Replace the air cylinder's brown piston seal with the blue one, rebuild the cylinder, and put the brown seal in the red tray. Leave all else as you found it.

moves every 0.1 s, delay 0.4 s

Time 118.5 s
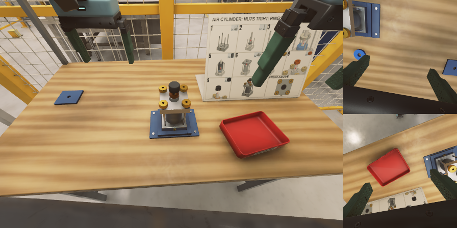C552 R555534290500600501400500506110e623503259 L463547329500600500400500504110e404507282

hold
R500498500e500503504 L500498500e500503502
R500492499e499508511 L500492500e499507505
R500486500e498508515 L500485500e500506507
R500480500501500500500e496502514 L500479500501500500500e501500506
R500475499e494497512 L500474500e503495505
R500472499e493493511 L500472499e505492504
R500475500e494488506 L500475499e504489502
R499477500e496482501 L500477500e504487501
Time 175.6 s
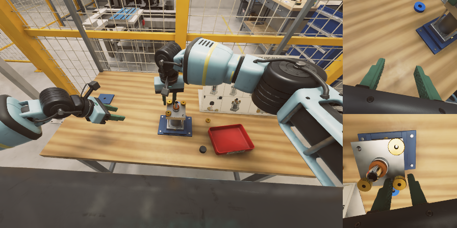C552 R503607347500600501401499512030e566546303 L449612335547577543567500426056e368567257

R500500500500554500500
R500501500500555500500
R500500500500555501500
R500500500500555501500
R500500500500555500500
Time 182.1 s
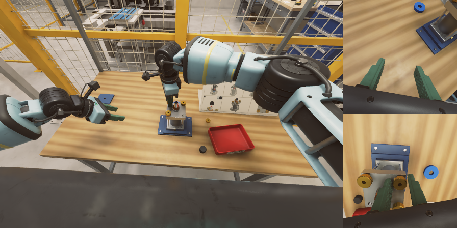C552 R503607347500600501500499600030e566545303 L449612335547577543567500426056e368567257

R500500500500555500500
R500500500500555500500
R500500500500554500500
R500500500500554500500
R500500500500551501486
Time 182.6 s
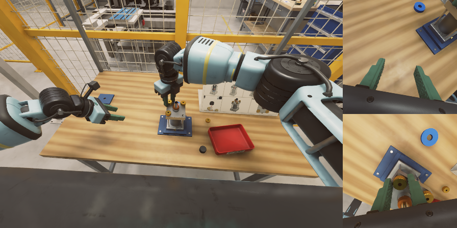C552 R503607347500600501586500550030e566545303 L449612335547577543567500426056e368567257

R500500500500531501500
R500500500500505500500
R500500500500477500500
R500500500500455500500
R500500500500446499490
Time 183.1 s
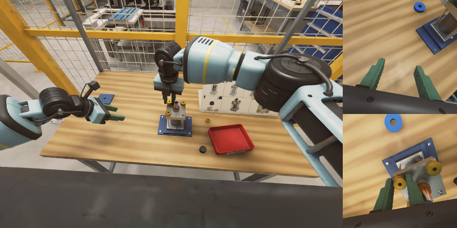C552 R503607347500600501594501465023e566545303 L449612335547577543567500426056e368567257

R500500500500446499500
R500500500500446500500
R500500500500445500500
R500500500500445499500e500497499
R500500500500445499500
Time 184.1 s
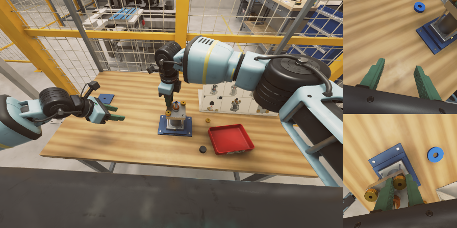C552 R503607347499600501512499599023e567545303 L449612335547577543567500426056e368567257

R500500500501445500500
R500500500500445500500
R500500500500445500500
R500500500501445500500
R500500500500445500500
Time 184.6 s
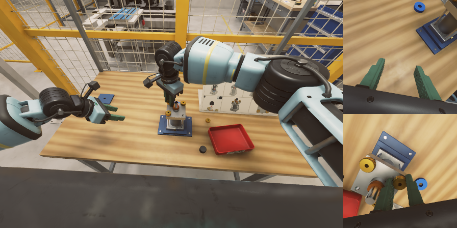C552 R503607347499600501420499560023e566546302 L449612335547577543567500426056e368567256

R500498500500446499500
R500497500500450499500
R500497500500469500500
R500499500500489500500
hold
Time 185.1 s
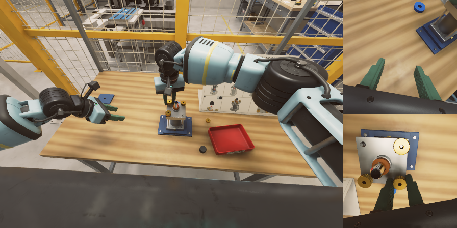C552 R503607347500600501408500460023e566546303 L449612335547577543567500426056e368567256

hold
R500477500500508500500
R503458500500517500500
R517463500500525500500
R532483499500532501500
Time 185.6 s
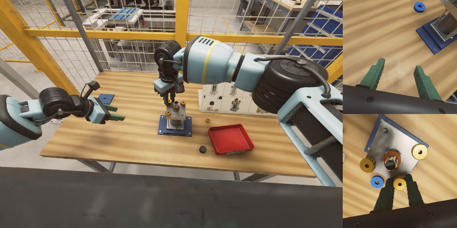C552 R503606347500600501423500436023e566546303 L449612335547577543567500426056e368567257

R544502499500538501500e542496497
R549517499499543500500
R549525499499548500500
R548527499500551500500
R547528499500553500500
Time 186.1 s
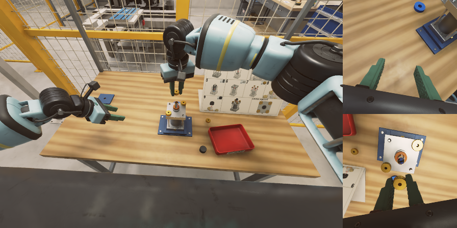C552 R516593347499600502401500483023e579538302 L449612335547577543567500426056e368567257

R547529498500554501500
R546531498500553500500
R545532499499552500500
R543533499500549500500
R541535499500545500500e522513486
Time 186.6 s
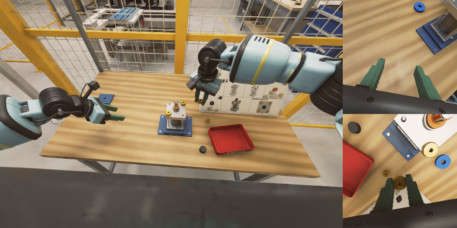C552 R543608347499600501431499573023e601545296 L449612334547577543567500426056e368567256

R533540499500540500500
R524543500500535500500
R512537500500528500500
R504526500501520500500
R500513500501511500500
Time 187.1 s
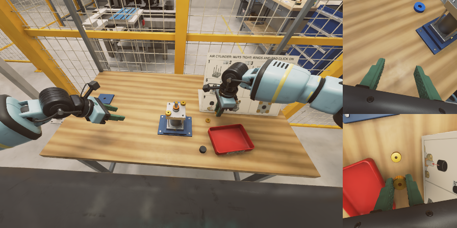C552 R565628346500600501514499599023e613554289 L449612335547577543567500426056e368567257

hold
hold
hold
R500501500500500500511
hold
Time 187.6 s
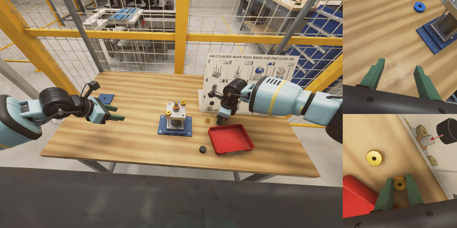C552 R569640346500600501545499589023e614560288 L449612335547577543567500426056e368567257

hold
hold
hold
hold
R500487500500503500500
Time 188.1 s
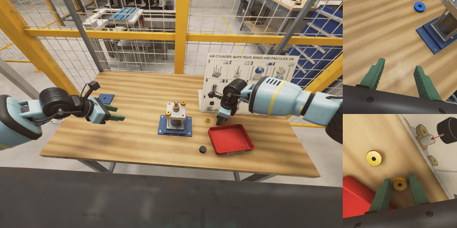C552 R569640346500600501545499589034e613560288 L449612335547577543567500426056e368567257

R498472500500507500500
R492463498500513500500
R484462496499519500500
R474463495499526500500
R466466493499530500500e488482510
R462469492500534500500e484483511
R461471492500538500500e481486511
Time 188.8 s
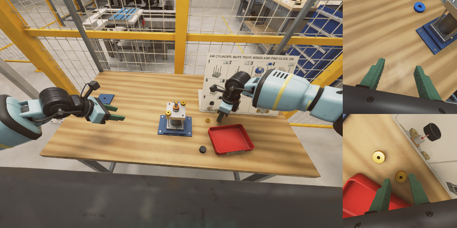C552 R566628346500600502558499582034e615554288 L449612335547577543567500426056e368567257

R460472492500541500500e478486512
R459475491499543500500
R458474491499545500500
R458473492500545500500
R458476491500545500500
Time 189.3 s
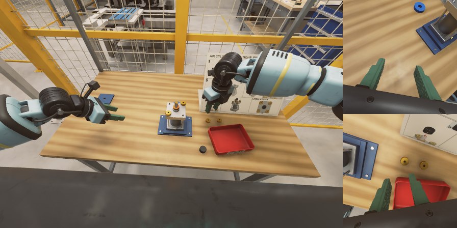C552 R547610342500600502595500531034e606545294 L449612335547577543567500426056e368567257

R458478491500544500500
R456479491500542501500
R456483491500540501500
R461497492500536500500
R467512493500532500500
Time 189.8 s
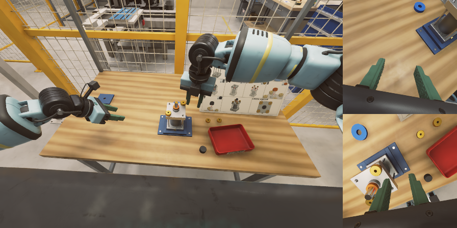C552 R523595336500600501586501449034e589538300 L449611334547577543567500426056e368566256

R481527496500527500500
R495536499500522500500
R501534500500516501500
R501525500500510501500
R500513500e499503500
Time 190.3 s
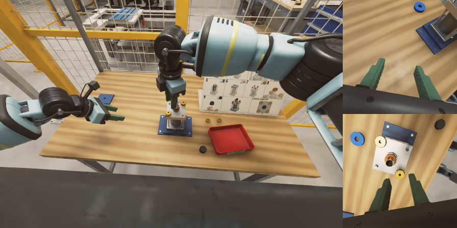C552 R502594332500600501534501406034e574538302 L449612334547577543567500426056e368566256

R499504500500501500500
hold
hold
R501500500500500500466
hold
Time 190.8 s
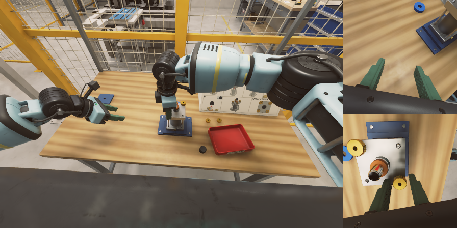C552 R502608332500600501513501401034e573543302 L449611334547577543567500426056e368566256

R500500500
hold
R500500500500496500500
R500500500500477500500
R500500500500456500500
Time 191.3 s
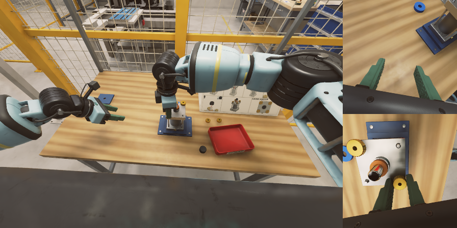C552 R502607332500600501513501401024e573543302 L449612334547577543567500426056e368567256

R499500500500447500500
R499500500500445500500
R499500500500445500500
R500500500500445500500
R500500500500445500500
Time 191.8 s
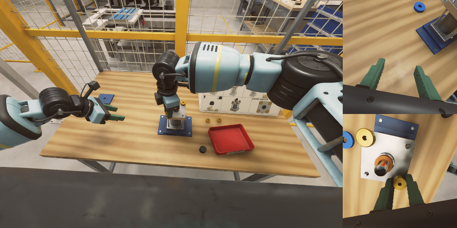C552 R502607332500600501554501416024e573543302 L449612334547577543567500426056e368567256

R499500500500445500500
R499500500500445500500
R499500500500445500500
R499500500500445500500
R499500500500446500500
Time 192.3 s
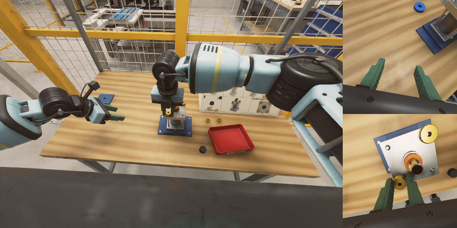C552 R502607332500600500600500506024e573545302 L449612334547577543567500426056e368567257

R499500500500446500500e500497500
R499500500500445500500
R499500500500445500500
R499500500500445500500
R499500499500445500500
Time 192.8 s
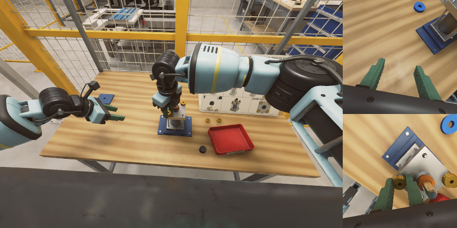C552 R502607332500600500546500589024e573545302 L449612334547577543567500426056e368567257

R499500499500445500500
R499500499500445500500
R499500500500445500500
R499500500500445500500
R499500499500446500500
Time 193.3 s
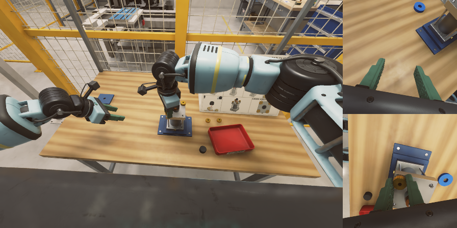C552 R502607332500600501445500584024e573545302 L449611334547577543567500426056e368566256

R499500499500446500500
R499500499500445500500
R499500500500445500500
R499500500500449500500e500497500
R499500500500468500500
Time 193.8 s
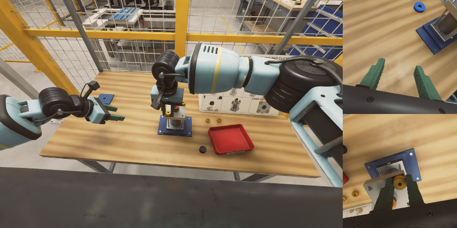C552 R502607332500600501400500495024e573546302 L449611334547577543567500426056e368566256

hold
hold
R500500499500500500500
hold
hold
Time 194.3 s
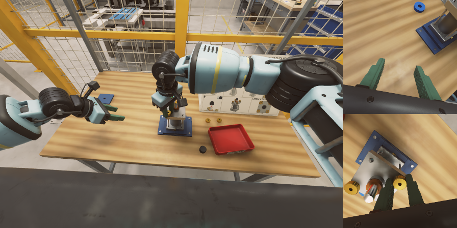C552 R502607332500600501435500424024e573545302 L449611334547577543567500426056e368566256

R499500500500524500510
R499500500500547500506
R500500500500554500500
R501500500500555500500
R501500500500555500500
R500500500500555500500
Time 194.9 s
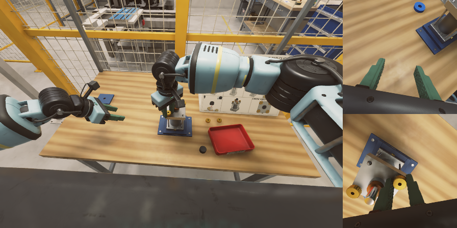C552 R502607332500600501413500451030e573545302 L449611334547577543567500426056e368566256

R500500500500555500500
R500500500500555500500
R500500500500554500500
R500500500500554501500
R500500500500555501500e500497500
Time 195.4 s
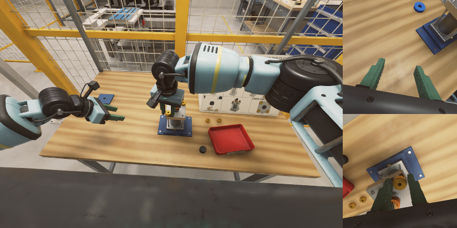C552 R502607332500600501414500551030e573545302 L449611334547577543567500426056e368566256

R500500500500555500500
R500500500500555500500
R500501500500555500500
R500500500500554500500
R500500500500554500500
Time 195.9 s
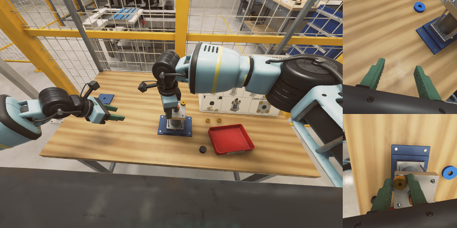C552 R502607332500600501501499600030e573545302 L449611335547577543567500426056e368566257

R500500500500555500500
R500500500500555500500
R500500500500554500500
R500500500500555500500
R500500500500555500500e499495500
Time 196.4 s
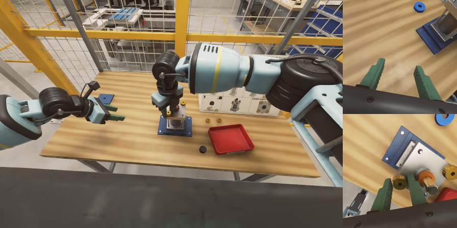C552 R502607332499600501587500549030e574545302 L449612334547577543567500426056e368567256

R500500500500554500500
R500499500500554500500
R500500500500555500500
R500500500500555500500
R500500500500551500486
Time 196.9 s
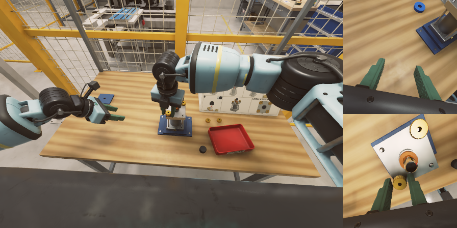C552 R502607332499600501586501449030e573543302 L449612335547577543567500426056e368567257

R500500500500530500500
R500500500500505500500
R500500500500477500500
R500500500500455500500
R500500500500447500500
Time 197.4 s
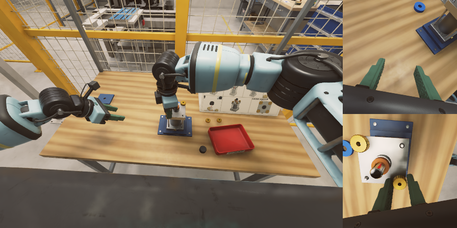C552 R502607332500600501515501401023e573543302 L449612334547577543567500426056e368567256

R500500500500446500490
R500500500500445500500
R500500500500445500500
R499500500500445500500
R499500500500445500500
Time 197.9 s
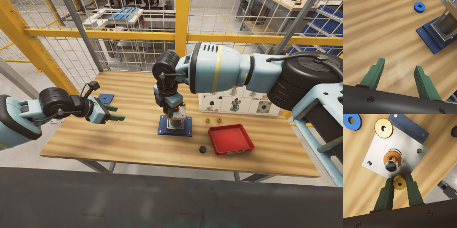C552 R502607332499600501579501439023e574544302 L449612334547577543567500426056e368567256

R499500500500445500500
R499500500500445500500
R499500500501446500500e499497500
R499500500501446500500
R499500500500445500500
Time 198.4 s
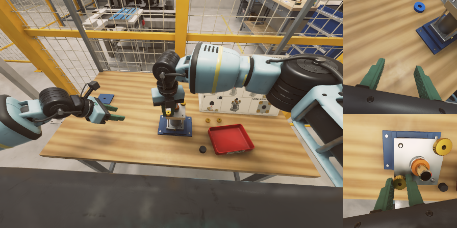C552 R502607332499600500592501538023e574545302 L449612334547577543567500426056e368567256

R499500500500445500500
R499500500500445500500
R499500500500445500500
R499500500501445500500
R499500500501445500500
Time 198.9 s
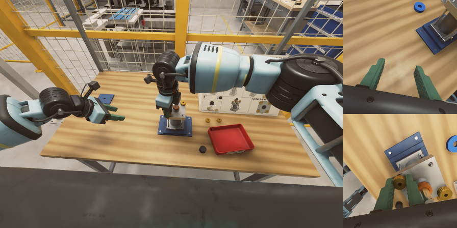C552 R502607332499600500514500599023e573545302 L449612335547577543567500426056e368567257

R499500500500445500500
R499500500500445500500
R499500500500446500500
R499500500500446500500
R499500499500445500500
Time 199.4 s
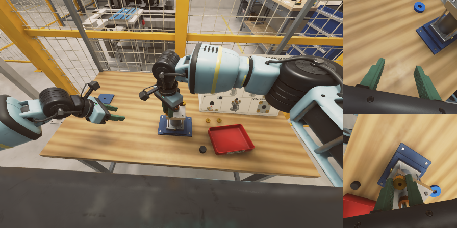C552 R502607332500600500421500561023e573546302 L449612335547577543567500426056e368567257

R499500500500445500500
R499500500500445500500e500497500
R499500500500449500500
R500500500500468500500
hold
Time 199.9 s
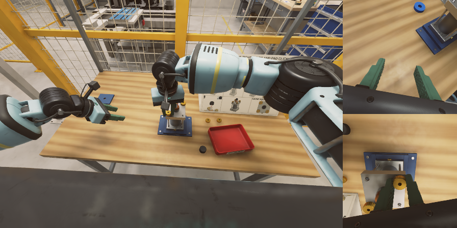C552 R502607332500600500407500462023e573546302 L449612335547577543567500426056e368567257

hold
hold
R499500500500523500510
R499500500500546500506
R500500500500554500500
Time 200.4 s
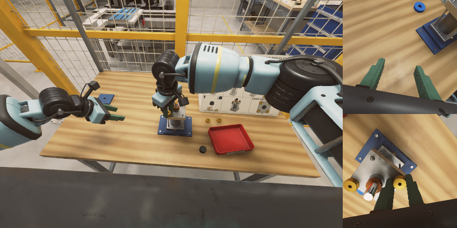C552 R502607332500600501436500423023e573545302 L449612334547577543567500426056e368567256

R501500500500555500500
R501500500500555500500
R500500500500555500500
R500500500500555500500
R500500500500555500500
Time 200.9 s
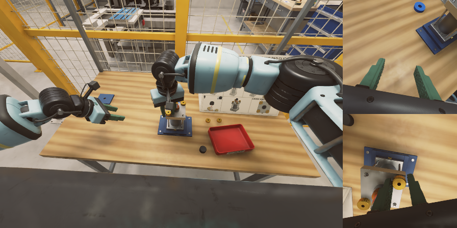C552 R502607332500600500401500488029e573545302 L449612334547577543567500426056e368567256

R500500500500554500500
R500500500500554500500e500496500
R500500500500555500500
R500500499500555500500
R500500499500555500500
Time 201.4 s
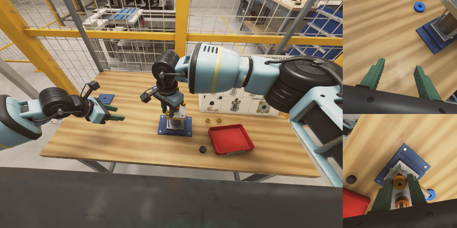C552 R502607332500600500440500580029e573546302 L449612334547577543567500426056e368567256

R500500500500554500500
R500500501500554500500
R500500500500555500500
R500500500500555500500
R500500500500555500500
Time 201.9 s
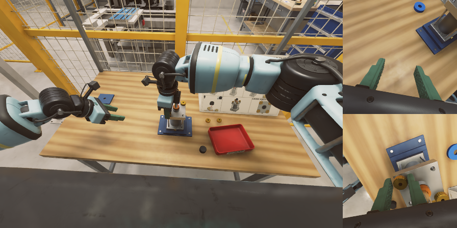C552 R502607332500600500540500592029e573545302 L449612334547577543567500426056e368567256

R500500500500555500500
R500500500500554500500
R500500500500554500500e499495500
R500500500500555500500
R500500500500555500500
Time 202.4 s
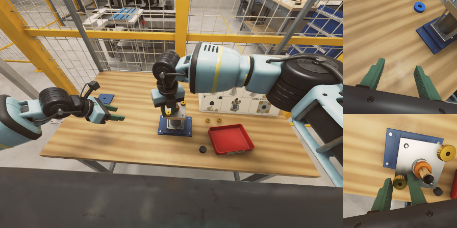C552 R502607332499600500599501511029e574544302 L449612334547577543567500426056e368567256

R500500500500554500500
R500500500500554500500
R500500500500551500487
R500500500500531500500
R500500500500505500500
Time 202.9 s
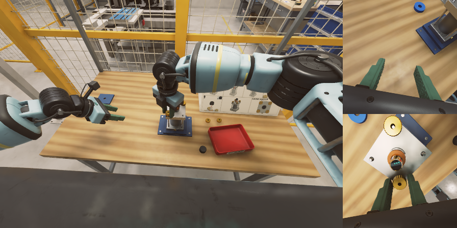C552 R502607332499600501560501420029e574543302 L449612335547577543567500426056e368567257

R500500500500477500500
R500500500500455500500
R500500500500446500490
R500500500500445499500
R500500500500446499500
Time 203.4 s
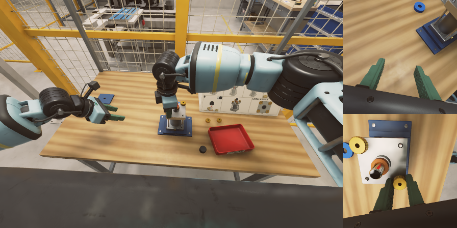C552 R502607332499600501531501405024e574543302 L449612335547577543567500426056e368567257

R499500500500446500500
R499500500500445500500
R499500500500445500500
R499500500500445500500
R499500500500445500500
